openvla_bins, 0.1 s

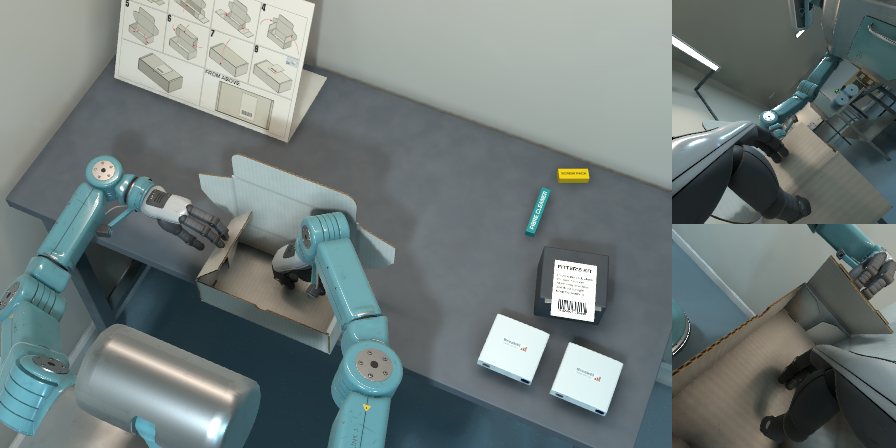R -56 115 1840, 30 55 78, -86 -20 47, 50, tips 15 14 124, 21 79 126, 4 80 125. L -232 33 1803, 67 61 42, -61 14 78, 62, tips 15 -8 125, 22 -85 125, 4 -85 125. Base. Camera 2454, -1 -52 -85

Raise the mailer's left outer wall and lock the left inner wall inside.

128 128 128 128 128 128 160 128 128 128 128 128 128 128 128 128 133 131 131 134 119 133 139 128 130 128 128 127 128 128 128 128 128 128 128
